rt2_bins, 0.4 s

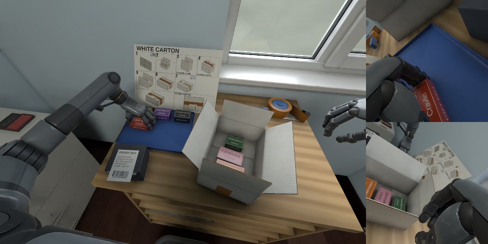R 433 -343 242, 11 15 -98, 54 82 18, 14, tips 17 32 123, 25 61 125, 6 62 124, -14 62 121. L 563 283 20, -1 -4 -100, 4 100 -4, 95, tips 17 11 122, 28 -100 125, 6 -101 125, -17 -101 121. Base. Camera 128 13 561, 66 11 -74, 16 -99 0

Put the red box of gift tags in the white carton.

0 128 128 128 128 128 128 219 128 128 128 128 128 128 128 128 128 128 128 128 128 128 128 128 128 128 46 128 120 129 128 128 129 128 128 128 128 131 128 128 128 128
